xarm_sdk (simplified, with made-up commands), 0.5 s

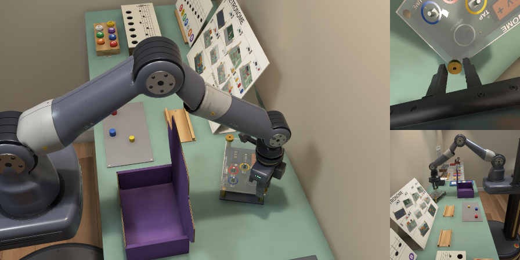R 650 -36 65, 2 -2 -100, 68 73 0, 31. Base. Camera 290 -728 1054, 16 68 -71, 98 -21 3
arm.set_servo_cartesian([650.4, -36.0, 65.3, -179.8, 1.7, 137.2])
arm.set_gripper_position(237)
base.move(0.0, 0.0, 0.0)

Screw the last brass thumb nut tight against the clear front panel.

arm.set_servo_cartesian([650.6, -35.6, 64.8, -179.2, 1.3, 165.9])
base.move(0.1, 0.0, 0.0)
